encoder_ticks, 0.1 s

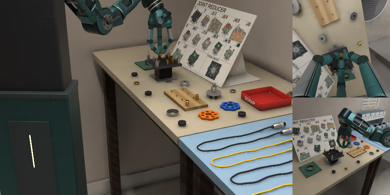R joints 31 33 81 -42 -104 -112, 452 -309 991, -1 -1 -100, 40 92 -1, 9, tips 0 -13 152, 11 6 153, -11 6 152. Torso joints 779. Base. Camera -1222 -441 1477, 92 11 -38, 10 -99 -3
2401,2427,2964,1575,870,778,9,0,-13,152,11,6,153,-11,6,152,779,0,0,2048

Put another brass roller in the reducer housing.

2353,2484,2854,1583,894,835,0,0,-10,151,6,4,150,-6,4,150,779,0,0,2048
